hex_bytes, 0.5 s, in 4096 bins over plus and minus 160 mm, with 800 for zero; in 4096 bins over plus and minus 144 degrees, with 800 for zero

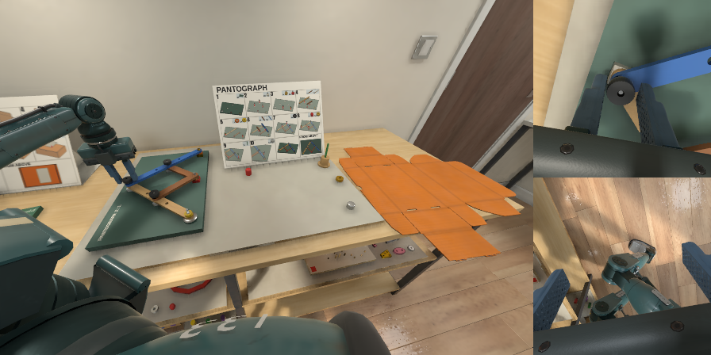R 482 306 -58, 0 100 0, 17 0 -99, 110. L -435 346 430, -1 100 1, 93 0 37, 31. Base. Camera 417, 0 63 78, 100 0 0

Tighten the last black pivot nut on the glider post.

8008008008008008000008047FE7FE8037FD4B7DE1800800800
